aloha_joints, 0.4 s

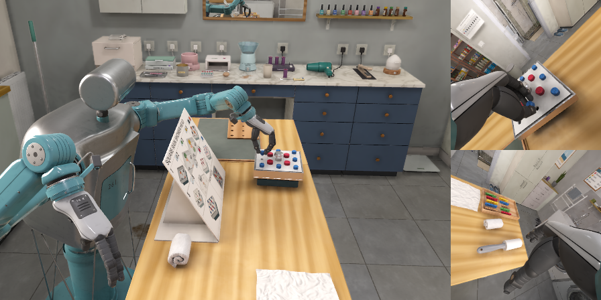R joints 145 84 -82 95 -106 105 -148, 465 -553 1073, 0 0 -100, 87 -50 0, 96, tips 15 -12 123, 21 106 124, 4 106 125. L joints 104 48 -66 101 60 -93 56, 632 264 941, 0 0 -100, -98 -18 0, 11, tips 16 -35 124, 24 -60 125, 6 -61 126. Torso joints 136. Base. Camera 836 -1047 1588, -23 87 -44, 97 26 1
[1.820, 0.841, -1.144, 1.766, 1.039, -1.623, 0.979, 0.11, 0.016, -0.035, 0.124, 0.024, -0.060, 0.125, 0.006, -0.061, 0.126, 2.523, 1.472, -1.427, 1.664, -1.856, 1.829, -2.587, 1.00, 0.015, -0.012, 0.123, 0.021, 0.106, 0.124, 0.004, 0.106, 0.125, 0.136, 0.000, 0.000, 0.000]

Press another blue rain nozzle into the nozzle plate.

[1.802, 0.846, -1.147, 1.775, 1.029, -1.610, 0.986, 0.00, 0.015, -0.044, 0.121, 0.023, -0.057, 0.124, 0.006, -0.055, 0.123, 2.522, 1.472, -1.427, 1.664, -1.856, 1.830, -2.586, 1.00, 0.015, -0.012, 0.123, 0.021, 0.106, 0.124, 0.004, 0.106, 0.125, 0.136, 0.000, 0.000, 0.000]
